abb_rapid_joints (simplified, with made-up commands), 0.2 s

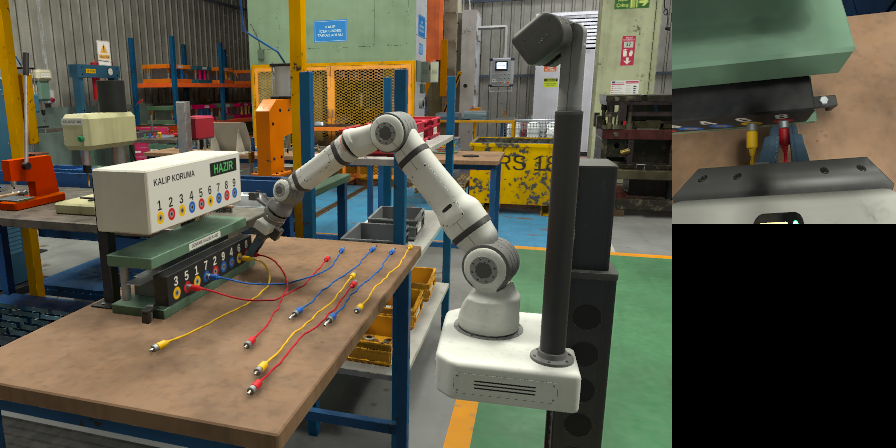R joints 16 35 89 17 25 -25, 748 -166 917, 54 -3 -84, -6 -100 -1, 14. Torso joints 402. Base. Camera 54 1419 1381, 26 -94 -22, -96 -26 -1
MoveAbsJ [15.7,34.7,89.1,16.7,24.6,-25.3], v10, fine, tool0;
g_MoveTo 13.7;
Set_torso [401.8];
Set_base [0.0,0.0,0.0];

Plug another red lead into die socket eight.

MoveAbsJ [15.8,34.5,89.5,16.7,24.8,-25.4], v10, fine, tool0;
g_MoveTo 25.7;
